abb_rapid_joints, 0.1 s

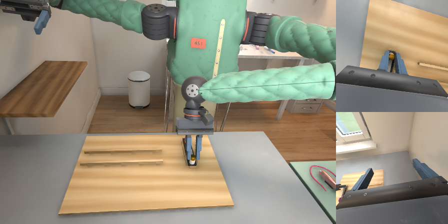R joints 71 108 -55 133 -103 39 26, 587 -543 401, 89 13 -43, 19 -98 10, 110. L joints 95 23 -107 124 -117 84 116, 611 -47 47, 39 7 -92, 18 -98 0, 17. Torso joints 576. Camera 1120 -106 526, -84 -5 -54, -9 99 5
T_ROB_R: MoveAbsJ [71.5,108.3,-54.7,133.5,-103.1,39.4,25.9], vmax, fine, tool0;
T_ROB_R: g_MoveTo 110.0;
T_ROB_L: MoveAbsJ [94.5,23.1,-107.1,124.2,-117.3,84.2,115.7], vmax, fine, tool0;
T_ROB_L: g_MoveTo 17.2;
Set_torso [576.1];

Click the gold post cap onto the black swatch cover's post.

T_ROB_L: MoveAbsJ [94.6,23.1,-107.1,124.2,-117.2,84.2,115.6], vmax, fine, tool0;
T_ROB_L: g_MoveTo 38.2;
